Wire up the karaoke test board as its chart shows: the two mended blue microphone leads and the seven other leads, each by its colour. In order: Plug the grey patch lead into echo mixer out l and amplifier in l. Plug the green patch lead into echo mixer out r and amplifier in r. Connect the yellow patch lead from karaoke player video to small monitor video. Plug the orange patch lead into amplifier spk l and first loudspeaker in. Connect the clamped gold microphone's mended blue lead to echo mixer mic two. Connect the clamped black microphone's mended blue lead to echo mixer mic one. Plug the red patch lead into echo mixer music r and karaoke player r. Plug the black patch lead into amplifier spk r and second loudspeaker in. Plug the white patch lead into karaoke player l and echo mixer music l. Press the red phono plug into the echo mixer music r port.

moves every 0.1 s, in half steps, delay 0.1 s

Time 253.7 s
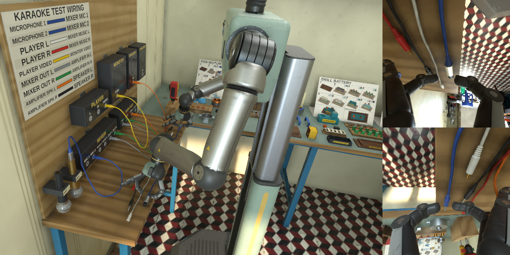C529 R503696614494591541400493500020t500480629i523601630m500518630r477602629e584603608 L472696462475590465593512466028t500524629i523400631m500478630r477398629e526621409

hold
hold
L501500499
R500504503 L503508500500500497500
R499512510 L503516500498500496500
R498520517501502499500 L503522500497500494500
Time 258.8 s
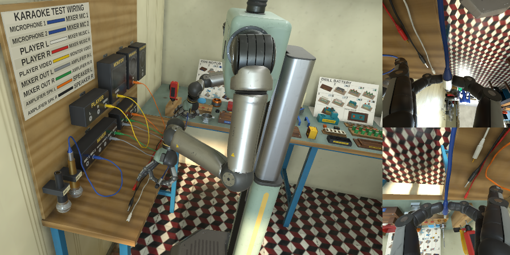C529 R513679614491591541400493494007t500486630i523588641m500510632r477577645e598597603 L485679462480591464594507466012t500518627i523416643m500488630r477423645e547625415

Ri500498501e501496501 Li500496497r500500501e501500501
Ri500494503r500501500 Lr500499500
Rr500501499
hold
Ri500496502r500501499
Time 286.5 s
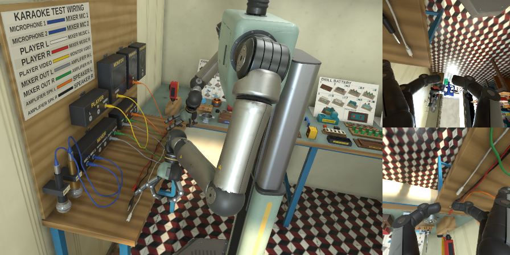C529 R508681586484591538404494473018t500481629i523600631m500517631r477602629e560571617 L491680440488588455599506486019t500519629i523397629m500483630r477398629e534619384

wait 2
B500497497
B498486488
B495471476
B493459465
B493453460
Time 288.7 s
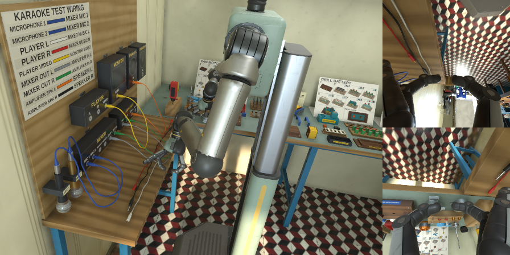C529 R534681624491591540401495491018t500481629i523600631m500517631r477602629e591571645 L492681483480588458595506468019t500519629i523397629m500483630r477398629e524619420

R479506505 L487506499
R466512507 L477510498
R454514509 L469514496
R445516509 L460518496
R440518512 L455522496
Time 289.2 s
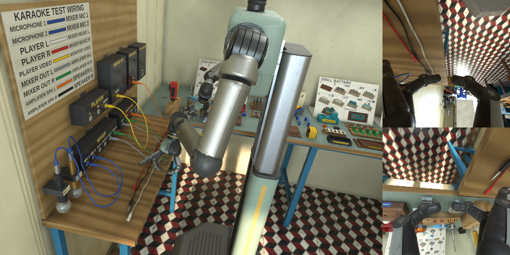C529 R527684626491591540401495491018t500481629i523600631m500517631r477602629e591580641 L486683483480588457595506468019t500519629i523397629m500483630r477398629e523619422

R440518512 L453522498
R440518512 L452520496
R440518512 L452520496
R441518511 L453522495
R440516512 L453522495
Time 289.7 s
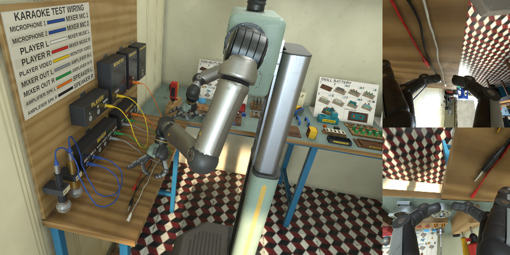C529 R510690630491591540401495491018t500481629i523600631m500517631r477602629e584595633 L473689483480588457595506469019t500519629i523397629m500483630r477398629e521620427

R441516511 L455520496503500500500
R444516511501500501500 L457518496
R449514511 L464516497
R462510509 L474512498
R475506504 L484506496
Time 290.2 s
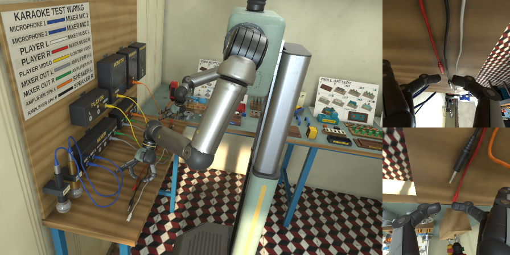C529 R493695634491591541401495491018t500481629i523600631m500517631r477602629e573602629 L461695482481589458595506469019t500519629i523397629m500483630r477398629e518621432

R487502499500498500500 L493502496
hold
hold
hold
hold
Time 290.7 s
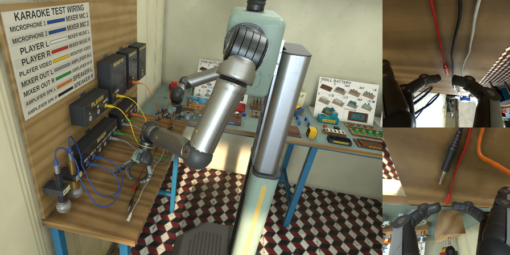C529 R490696635491591540401495490018t500481629i523600631m500517631r477602629e569603629 L458696482480589458595506469019t500519629i523397629m500483630r477398629e517621433

hold
R501498501 L501500499
L503500500
hold
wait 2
R499504501500502500500 L497502497500502500500
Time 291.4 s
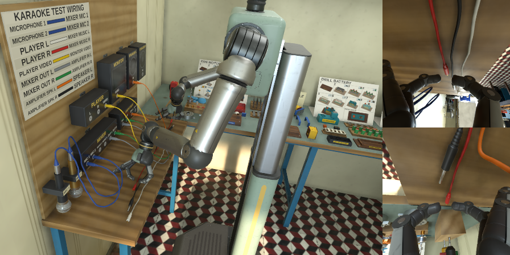C529 R490696635491591540401495490018t500481629i523600631m500517631r477602629e569603629 L458696482480589458595506469019t500519629i523397629m500483630r477398629e517621433

R495512509 L493506496500506500500
R492520514501504501500 L488512495500512500500
R492524514501504501500 L487514493500512500500
R495522509500502500500 L491516495500508500500
R499518504 L496516496
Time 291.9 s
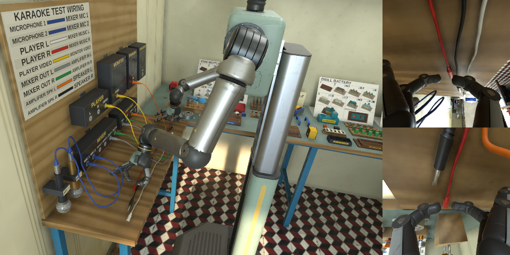C529 R488702638492591541400495492018t500481629i523600631m500517631r477602629e566604628 L455699482477589459592506461019t500519629i523397629m500483630r477398629e516621432

R500512500 L497512500501502501500
R501510499i500502498 L499510501
Ri500502498 L496508502
Ri500502498 L493508502
Rt500499501 L493508502
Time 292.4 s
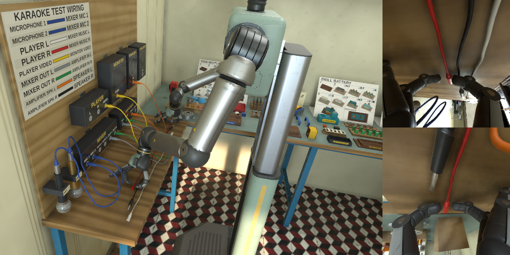C529 R488704639492591541400494493018t500482628i523601630m500517631r477602629e565604628 L454703482476589460592506460019t500519629i523397629m500483630r477398629e515620434

Ri500502498 L497510500
Rt500500501m500498500 Lt500501500m500502500
Rt500503501i500501499m500495500 Lm500505500
hold
Rt500503501m500495500 L500508500m500505500
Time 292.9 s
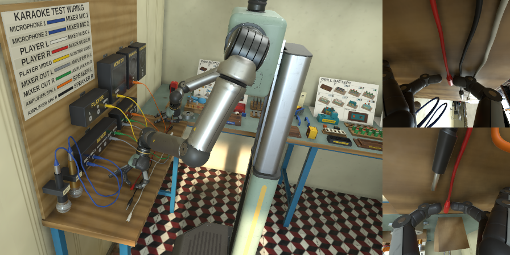C529 R488704639492591541400494493014t500483628i523602630m500514631r477602629e565604628 L454703482477589460591506460017t500521627i523397628m500486630r477398629e514621435

Rt500503501m500495500 Lm500505500
Rt500503501m500495500 Lm500505500
Rt500501500m500496498 Lm500505500
Rt500507495i500498502m500486490r500497503 Lm500505500
Rt500513491i500495504m500477482r500494505 Lm500505500
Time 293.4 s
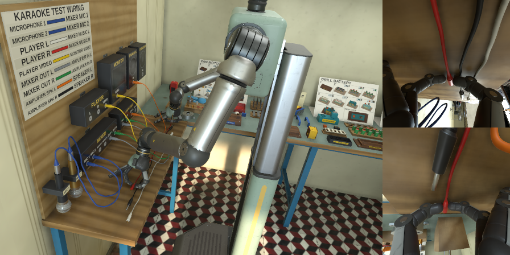C529 R488704639492591541400494493007t500485628i523602630m500510631r477602629e565604628 L453703482477589460591506460010t500521627i523396628m500493631r477398629e514621435

Rt500516489i500492507m500476481r500494505 Lm500505500
Rt500517489m500475481r500494505 Lt500496500m500505497
Ri500494505r500494505 Lt500488496i500504504m500514489r500504504
Rt500517489i500493506m500474481r500493505 Lt500481492i500506505m500523481r500506505
Ri500492506r500493504 Lt500480490m500524479r500506505
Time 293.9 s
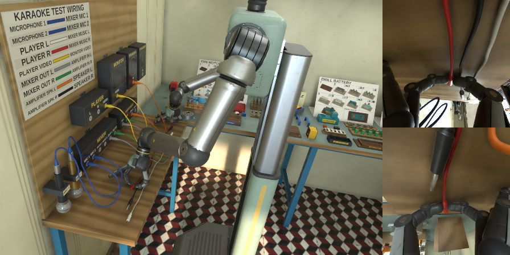C529 R487704639491591541400494493005t500486628i523600631m500509630r477594636e565604628 L454703482477589460591506460006t500520628i523396628m500497629r477399630e514621435

Rr500493504 Lt500480490i500506505m500525479r500506505
Rt500517488r500493504 Lt500480489i500506505m500526478r500506505
Ri500494505r500493504 Li500506505r500507505
Rr500493504 Lt500480489m500527477
hold
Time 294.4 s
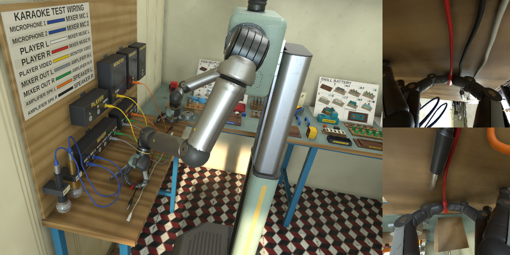C529 R487704639491591541400493493005t500486628i523600632m500509630r477583643e565604628 L454703482476589461591507460005t500519628i523398630m500496631r477409639e514621435

Ri500492506r500497501 Lt500479488i500506505r500505503
hold
Li500506505r500505503
Ri500494505r500499500 Lt500480489i500504504
Lt500484492m500519484r500497498
Lt500493497i500501501m500502494r500489493
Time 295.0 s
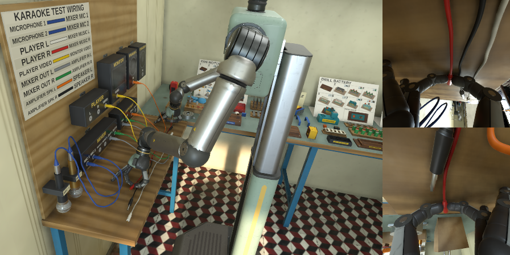C529 R487704639491591541401493493005t500486628i523599632m500509630r477578645e565604628 L454703482476589461591507460005t500519629i523399630m500496631r477415642e514621435

Ri500492506 Lt500499500i500499499m500488499r500488492
Lt500501501i500501500m500486500r500490492
Li500500499m500486501
Ri500494505 Lm500494501r500495496
Li500499500m500499500r500495496
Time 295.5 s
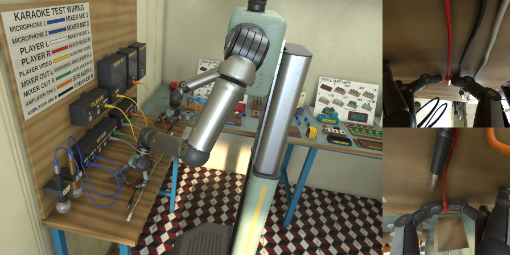C529 R487704639491591541401493493005t500486628i523599632m500509630r477578645e565604628 L454703482476589461591507460017t500518627i523397629m500483630r477405636e514621435

L501506499t500502503i500500501
Ri500492506 L506498500i500499500r500496496
L511490502i500502502r500497497
L519480503r500497497
Ri500494505 L520472505
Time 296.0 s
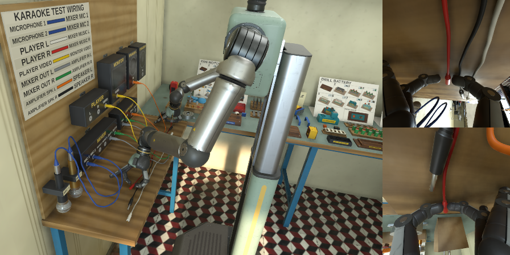C529 R487704639491591541401493493005t500486628i523599632m500509630r477578645e565604629 L454702483477589460591506460019t500519629i523396628m500482630r477401632e515621434

L520474505t500499499
L514480505i500499499
Ri500492506 L507490501
hold
L501500499i500498498
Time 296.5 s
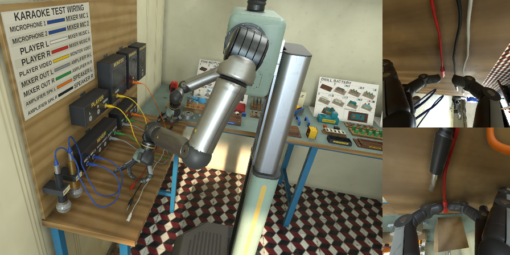C529 R487704639491591541401493493005t500486628i523599633m500509630r477578645e565604629 L458697484476589460591507460019t500519629i523399631m500482630r477401632e516621432

hold
Rt500518487i500494505
L494504495501500499500
L488510492
Ri500491506 L483516489504500498500
L478520491
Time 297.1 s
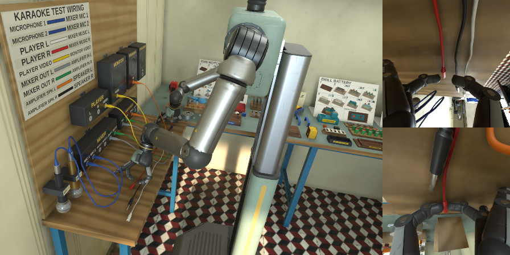C529 R487704639491591541401493493005t500486628i523599633m500509631r477578645e565604629 L457698483477589461592506460019t500519629i523399631m500482630r477401632e516621432

L486522492503500500500
Ri500494505 L493518496503500500500
L500514497
L501512499i500498498
hold
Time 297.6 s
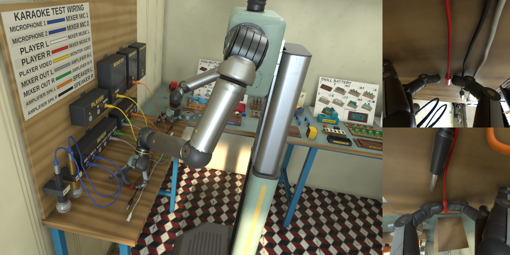C529 R487704639491591541401493493005t500486628i523599633m500509631r477578645e565604629 L454703482478590463592506461019t500519628i523398630m500482630r477401632e516621434

Ri500491507 Lt500499501m500501500
Lt500496501m500505500
hold
Lm500505500
Lt500497501m500505500
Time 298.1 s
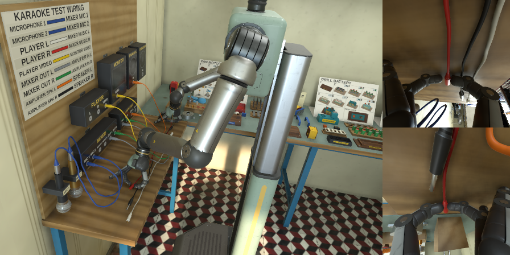C529 R487704639490591541401493493005t500486629i523598633m500509631r477578645e565604629 L454703482478590463592507461012t500516628i523398630m500486630r477401632e517621434

Lm500505500
Lt500497501m500505500
Lt500501501m500501500
Lt500494497i500501501m500511493r500498498
Lt500487492i500504503m500521485r500501501
Lt500483489i500507506m500526479r500504503
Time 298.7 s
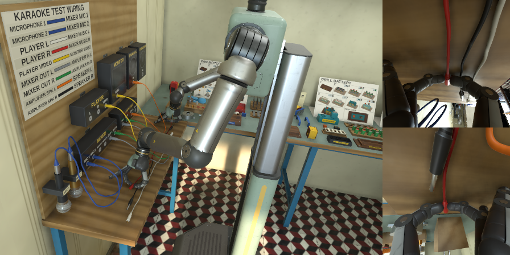C529 R487704639490591540401493493005t500486629i523598633m500509631r477578645e565604629 L454703482478590463592507461006t500515628i523398630m500491630r477401632e517621434

Lt500483489i500509507r500506505
Lt500482489i500510508r500506505
Li500508506m500526479r500507505
L503508497i500506505r500504503
hold
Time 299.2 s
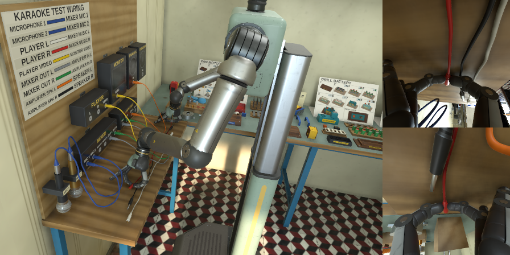C529 R487704639490591540401493493005t500486629i523598633m500509631r477578645e565604629 L453703482477590464592508461005t500514628i523400632m500491630r477409639e516621434

R506498500 L503500497
R506490500 L503492497i500508507m500527479
R506482500 L501484496
R504478498e499498501 L504476496t500482488i500508506m500528478r500501500
R506472497t500516487i500496503m500476483 L513468495t500483489i500507505m500526480
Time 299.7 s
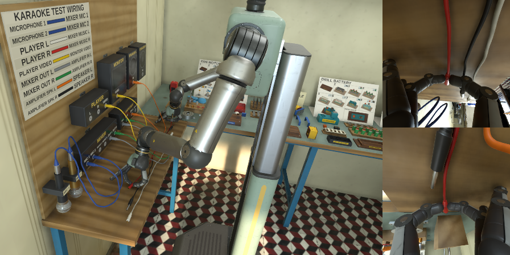C529 R487702639491591541400494492005t500486629i523593638m500509631r477578645e566604629 L453701482478590463592507461005t500514629i523405636m500491631r477411640e517621433

R511466497t500513490i500496502m500481488r500497501 L521460495t500486491i500507504m500522484r500502501
R524458495t500510493i500496502m500487492r500496502 L534450493t500490494i500506504m500517489r500507504
R535450491t500509494i500498501m500488494r500498501 L545442490i500504503m500516489
R549442488t500509493i500496502m500487492 L562438489i500504502r500504502
R559438486t500511492i500496502m500484490r500502499 L576442488t500488493i500499499m500519487
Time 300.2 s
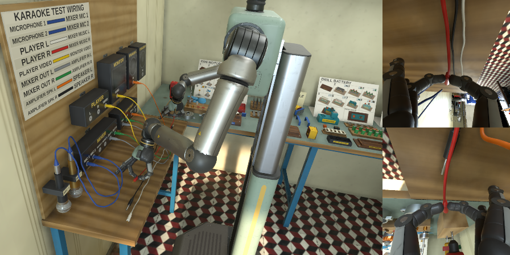C529 R492692638492591541400495492005t500486628i523586641m500509631r477575646e572602630 L460689481478590463592507460005t500514629i523414642m500491631r477417643e521620426

R570448480t500513491m500481488 L586460489t500486491i500496498m500522484r500501500
R577462476t500514489i500497501m500479485r500502499 L592480492t500484490m500524482
R573478474t500516488i500497501m500477483 L583492495t500483488m500526479r500502501
R561490472t500517487i500497501m500474480 L568494497499502499500t500483489m500526480r500503501
R531496458500492500500t500516488i500496501m500476482 L538492494499510499500t500485490i500501500m500524482
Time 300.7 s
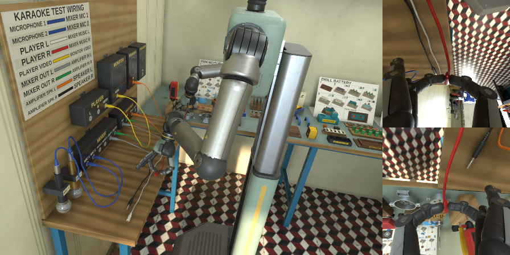C529 R510679632492591541400494493005t500486628i523581644m500509631r477577645e589599627 L483680479477590463592507460005t500514629i523413641m500491631r477419644e526618416

R499498442500482500500t500513490i500495502m500481487r500498501e493488513 L508490491497518500500t500488493i500503502m500519488r500504502
R486496427499474499500t500510493i500495502m500486492r500496502e479498511 L493486490497526500500t500490494i500504502m500516490r500503501
R480494416499470499500t500508494i500498501m500488493r500498501e474504511 L491484489497532500500r500502501
R479494407497468500500i500501500r500501500e469504510 L491482489497534500500i500501500r500500499
R478494406499468501500e464506510 L490482488497534500500i500502501r500499499
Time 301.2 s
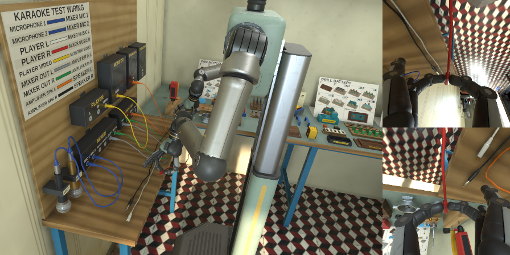C529 R511678616485591538403495475005t500486628i523575646m500509631r477574646e588597630 L486676477470589466582506443005t500514630i523416643m500491632r477424646e524614410

R476494408499468501500e455510508 L488482489497534500500
R475492409497468500500e452518502 L484482491497534500500
R472492409496466502500i500501500r500501499e446518494 L481482491497536500500i500502501m500517489r500499500
R471494408496466502500t500509494m500487492e447524489 L481482491497536500500t500488492m500519486
R472494409497468500500t500511493m500484490e450530481 L483480489497534500500m500519487
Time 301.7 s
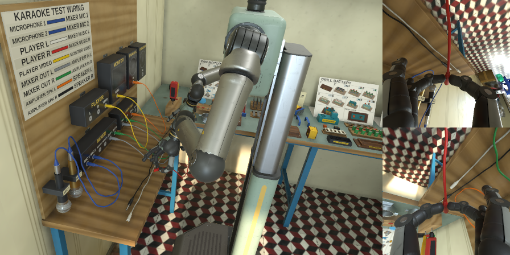C529 R503677590473592530416493446005t500486628i523577646m500509631r477576646e575600631 L481671475460588475558504419005t500514630i523418644m500491632r477423645e521608402

R472494409497468500500t500508494i500499500m500488493e448530471 L483480489497534500500i500501500m500519486
R471494411497466500500e448530468 L481480491496534502500t500490494i500502501m500515490r500501501
R471494411497468500500t500509494m500487492e450534465 L478482491496534502500r500501500
R469494409497468500500m500488493e450534460 L478482491497536500500t500489493i500502501m500518488
R469494412497468500500e450530457 L481482491497536500500
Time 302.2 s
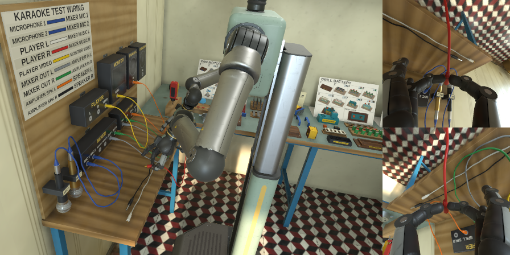C529 R494675564465592518437491423005t500486628i523577646m500509631r477577645e561609623 L475666473453587487528501404005t500514630i523420645m500491632r477423646e519600394

R469492409497466500500i500501500e449528455 L481480491497534500500t500490494i500501500m500516490
R471494411499468501500m500487492e447522454 L480480492497534500500r500499500
R473494418499470501500e447518457 L483482492497534500500i500501500
R473494423497472500500m500488493 L481482494497532503500m500517489e524494489
R478494436497476500500m500487492 L486484495497526503500t500488492m500519486e505490491
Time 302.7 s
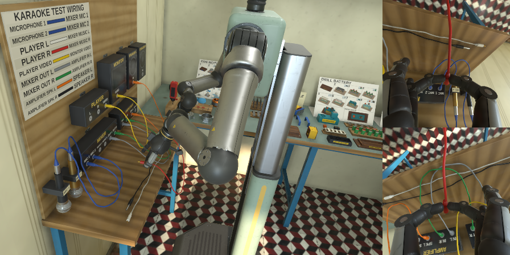C529 R485674540461592505464490407005t500486628i523578645m500509631r477577645e547616610 L469661471451587501495498400005t500514630i523422645m500491632r477423645e528597388

R482496448497480500500m500488493 L486486495499520501500t500490494m500515490e504494496
R489496462497486500500 L493492496499516499500e504498498
R495496476499490501500t500508494 L496494499497510500500e497498497
R500496489 L500496500499504501500
R501498499 L501498501500502500500
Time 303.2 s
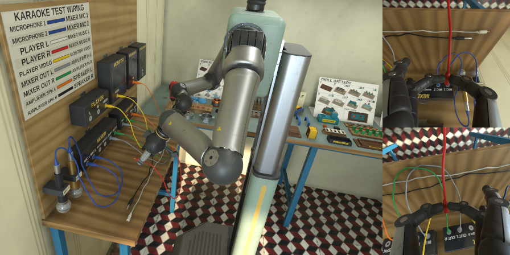C529 R480673526460592497480488403005t500486628i523578646m500509631r477577645e538617603 L466658469451587508476496403005t500514630i523423645m500491632r477423645e529595386

R501498501499500499500
hold
R501500501
hold
hold
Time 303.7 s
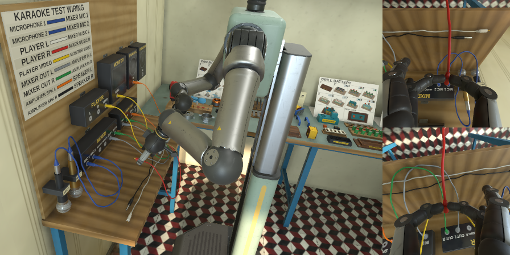C529 R480673526461592496481488403005t500486628i523578646m500509631r477577645e538617603 L465658469451587509476496403005t500514630i523423645m500491632r477423645e529595386

hold
hold
R503498503 L503498503
R503500506 L504498504
hold
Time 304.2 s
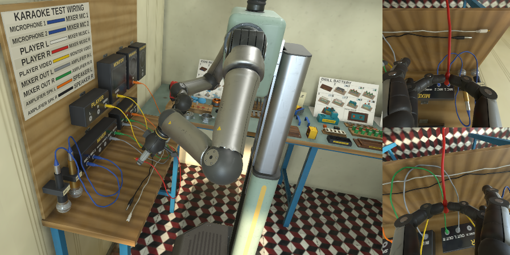C529 R480673526461592496481488403005t500486628i523578646m500509631r477577645e538617603 L465658469451587509476496403005t500514630i523423645m500491632r477423645e529595386

R501498501
hold
hold
B500504504
B501513513
